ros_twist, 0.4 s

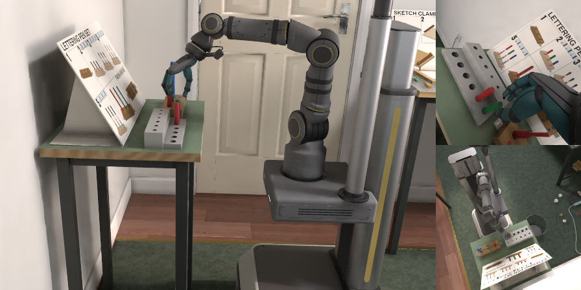R 459 62 98, 0 0 -100, 94 33 0, 24, tips 12 21 104, 18 58 105, 3 58 105. Base. Camera 371 1404 472, -2 -93 -37, -100 1 4

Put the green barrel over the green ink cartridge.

twist: {linear: {x: 0.003, y: -0.002, z: -0.048}, angular: {x: -0.02, y: -0.02, z: 0.02}}
gripper: {position: 0.024}
thumb: {thumb_x: 0.000, thumb_y: 0.000, thumb_z: 0.000}
index: {index_x: 0.000, index_y: 0.000, index_z: 0.000}
middle: {middle_x: 0.000, middle_y: 0.000, middle_z: 0.000}
cmd_vel: {linear: {x: 0.000, y: 0.000}, angular: {z: 0.000}}
